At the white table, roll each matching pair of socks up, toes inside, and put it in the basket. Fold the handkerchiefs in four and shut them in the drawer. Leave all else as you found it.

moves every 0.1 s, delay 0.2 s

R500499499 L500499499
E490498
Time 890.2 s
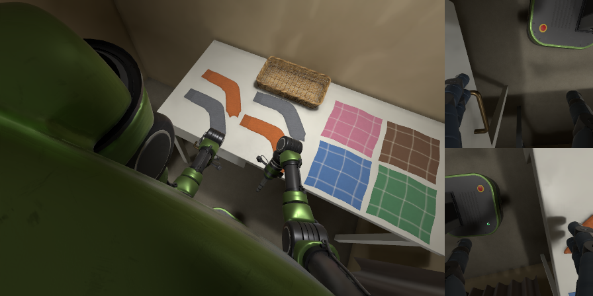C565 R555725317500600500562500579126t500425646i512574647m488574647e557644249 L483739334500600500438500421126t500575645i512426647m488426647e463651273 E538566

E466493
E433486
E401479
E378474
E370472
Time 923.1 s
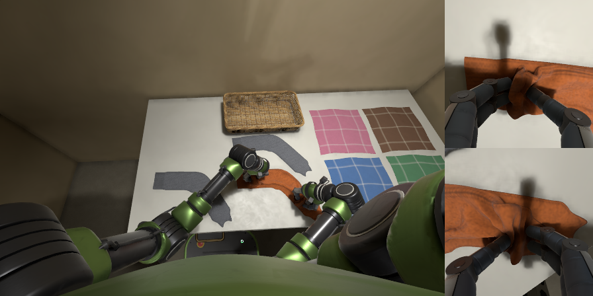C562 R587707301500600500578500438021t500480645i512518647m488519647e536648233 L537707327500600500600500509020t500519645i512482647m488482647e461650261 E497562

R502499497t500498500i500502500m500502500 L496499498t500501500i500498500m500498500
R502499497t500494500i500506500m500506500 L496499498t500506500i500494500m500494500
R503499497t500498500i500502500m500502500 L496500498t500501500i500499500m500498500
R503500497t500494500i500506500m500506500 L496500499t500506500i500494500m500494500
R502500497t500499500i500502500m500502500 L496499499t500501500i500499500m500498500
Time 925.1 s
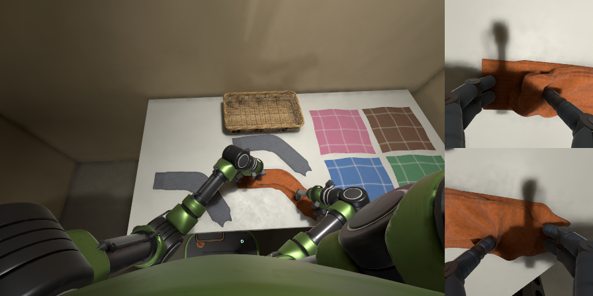C562 R592707297500600500578500438065t500458645i512541647m488541647e535649236 L531707326500600500600500509065t500542646i512460647m488460647e458651259 E497562

R499499499 L499498499
R499498499 L499497499
R499496499 L499495499
R499494499 L500492499
R500491499 L500487501
R500489498501501500500t500501500i500499500m500499500 L500483503
R501489497501502501500t500504500i500497500m500497500 L499480509
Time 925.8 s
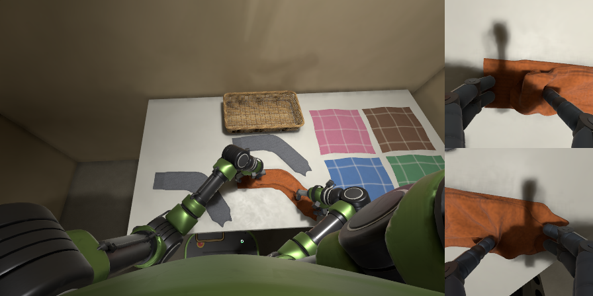C562 R592706297500600500578500438066t500458645i512541647m488541647e535649236 L531706326500600500600500509065t500542646i512460647m488460647e458651259 E497562

R501491496501503501500t500503500 L498480515
R503494495501505501500t500504500m500497500 L498481523
R504498495502507502500t500509499i500493499m500493499 L498482530
R504500494502508502500t500502500i500499500m500499500 L497483534
R505501493503508502500t500506499i500494499m500495499 L497483535
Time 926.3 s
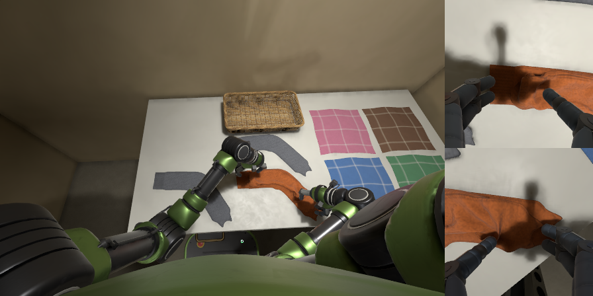C562 R592702296499600501576502435060t500461645i512538647m488538647e534649237 L531698331500600500600500509065t500542646i512460647m488460647e460650263 E497562

R505501493502508502500t500500501i500498500m500498500 L497483536
R504501493502508502500t500504500i500497500m500497500 L497483536
R503502494502507502500t500501500i500498500m500498500 L497483536
R503503494502506502500t500504499i500497500m500498500 L497484535500501500500
R503505495502505501500t500508498i500493499m500494499 L497485533
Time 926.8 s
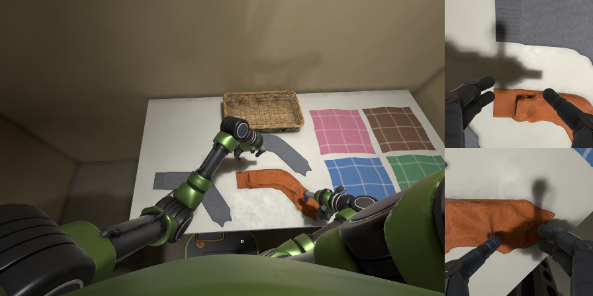C562 R595702293496600505567507426049t500467645i512533646m488533646e532648239 L530690347500600500600500509065t500542646i512460647m488460647e465646274 E497562

R502506497t500502500i500499500m500499500 L497485531501502500500
R500507498t500498501m500499500 L497486529501502500500
R499507498500501500500i500502501m500501501 L497488526501502500500
R499505498 L498491520
R500504499 L498493514500501500500
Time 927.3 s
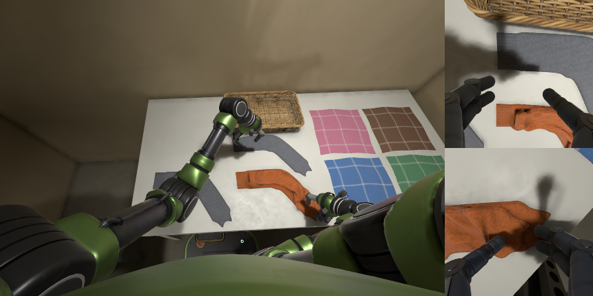C562 R596705292494600508562510422041t500471645i512530646m488530646e530648240 L529684363500600500600500506065t500542646i512460647m488460647e469639287 E497562

L498495508
L499497504
R499500499 L499499501
hold
L499499499
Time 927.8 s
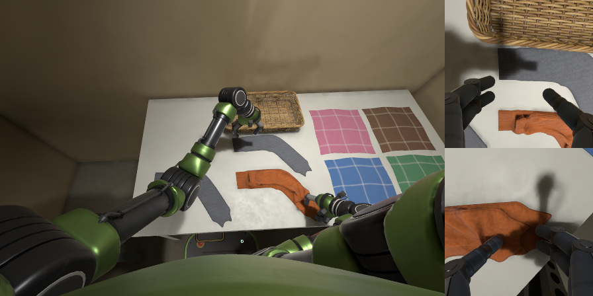C562 R596707292494600508561510422044t500469645i512531647m488531647e530648240 L528681369500600500600500505065t500542646i512460647m488460647e471636292 E497562

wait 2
R499501499
R499502499
R499503499
Ri500499500
R499501500t500504499i500497499m500497499
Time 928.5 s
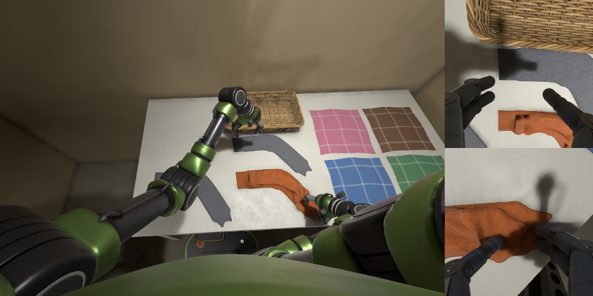C562 R596708292494600508561510422044t500469645i512531647m488531647e530648240 L528681369500600500600500505065t500542646i512460647m488460647e471636292 E497562

R498501501501500501500t500503500i500496500m500497500
Ri500498500m500498500
R498500501t500506499i500495499m500495499
R498500501501500501500t500510497i500492498m500492498
R497500502t500510497i500491498m500491498
R498500501502500501500t500508498i500493499m500493499
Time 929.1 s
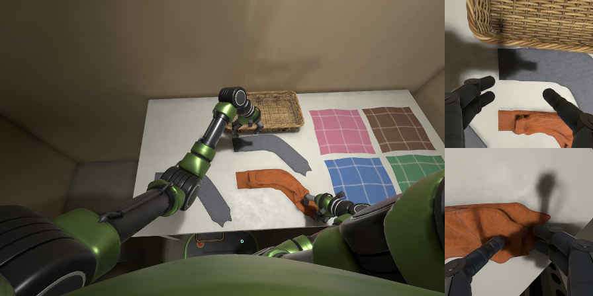C562 R595708292494599508561510422038t500473645i512527646m488528646e531648240 L528681369500600500600500505065t500542646i512460647m488460647e471636292 E497562

R498500501502500501500t500505499i500495500m500495500
R498499501502500501500t500504500i500496500m500496500
R498499501502500501500t500504500i500496500m500496500
R498499501502500501500t500504500i500496500m500496500
R498500501502500502500t500504500i500496500m500496500
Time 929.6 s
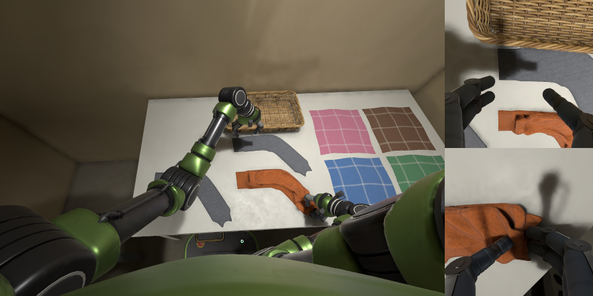C562 R595708293492599510561513422016t500484642i512518645m488518644e531648240 L528681369500600500600500505065t500542646i512460647m488460647e471636292 E497562

Rt500504499i500496499m500496499
Rt500502500i500497500m500497500
Rt500499501i500499500m500499500
R499499499t500497502i500501501m500501501
hold
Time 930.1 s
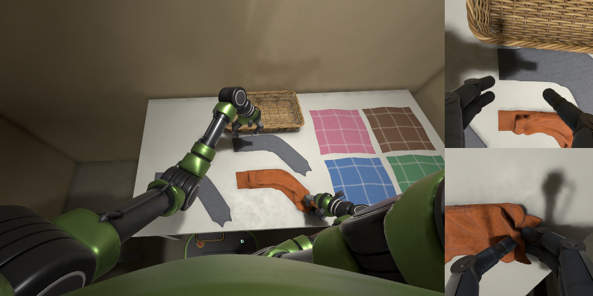C562 R594708294490599513561516422007t500488643i512512645m488513645e531648240 L528681369500600500600500505065t500542646i512460647m488460647e471636292 E497562

Rt500497501i500502501m500502501
Rt500498501
R499499500t500502500i500499500m500499500
Rt500506498i500495499m500495499
R498499501t500508497i500494498m500494498
hold
Rt500505499i500496499m500496499
hold
R499500499
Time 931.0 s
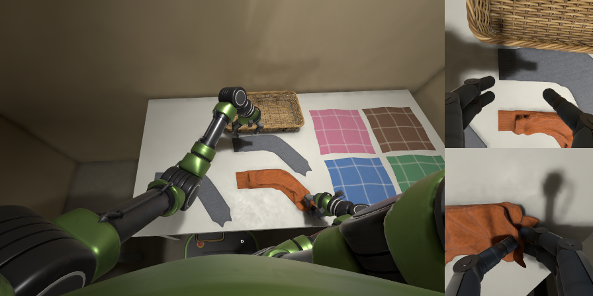C562 R594708295490599512561516422001t500492642i512509644m488510644e531648240 L528681369500600500600500505065t500542646i512460647m488460647e471636292 E497562

Rt500504498i500496499m500496499
hold
Ri500495499
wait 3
R499499500499500499500m500496499
R499498500498500498500
R498497501496500497500t500505498
R498495501494500495500
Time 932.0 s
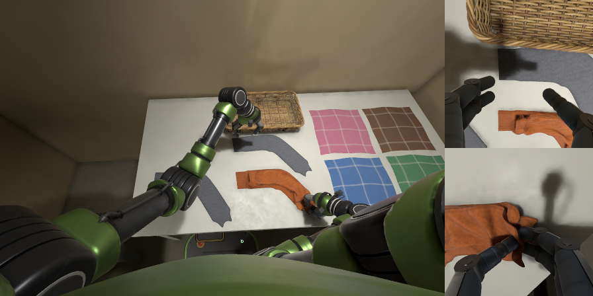C562 R593708295491599512561515422000t500492643i512508645m488508644e531648240 L528681369500600500600500505065t500542646i512460647m488460647e471636292 E497562

R497493503491500493500
R496492503489500491500
R495492504489500491500
R496494503492500493500
hold
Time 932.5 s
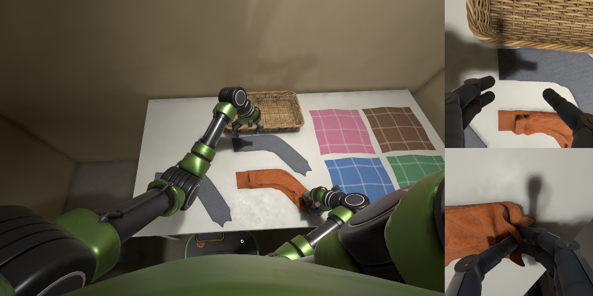C562 R593706296500600499562499421000t500492643i512508645m488508645e531648235 L528681369500600500600500505065t500542646i512460647m488460647e471636292 E497562

hold
hold
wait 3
L498499499
L497499499
L493499499
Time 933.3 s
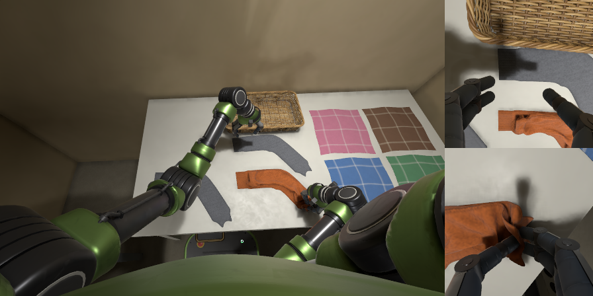C562 R592705296505600494562492422000t500492643i512508645m488508645e533647232 L528681369500600500600500505065t500542646i512460647m488460647e471636292 E497562

L488499499
L479499499500499500500
L470499499500498500500
L459499500500497500500
L451500499500496500500
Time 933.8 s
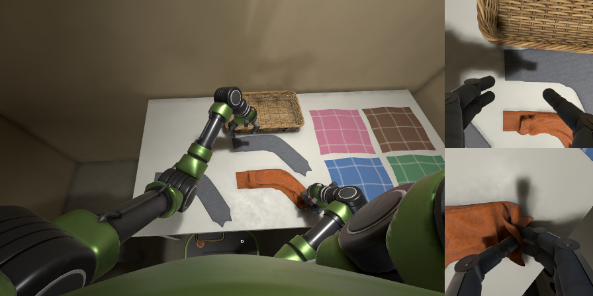C562 R592705296505600494562492422000t500492643i512508645m488508645e533647232 L523681369500600500600500506065t500542646i512460647m488460647e469637291 E497562

L445499500500496500500
L441500499500496500500
L439500499500496500500
L439499499500495500500
L439499499500495501500
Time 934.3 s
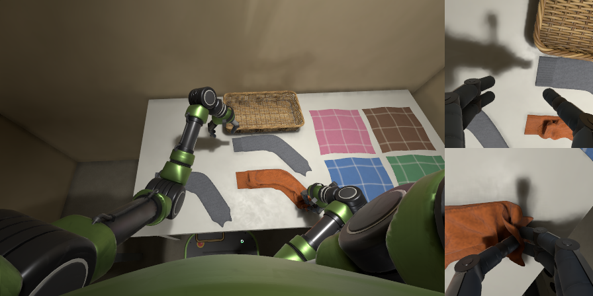C562 R592705296505600494562492422000t500492643i512508645m488508645e533647232 L500681370501600500599499511065t500542646i512460647m488460647e460642287 E497562

L439499499500496501500
L439500499500496501500
L439500500500496500500
L439500499500496501500
L439499500500496501500
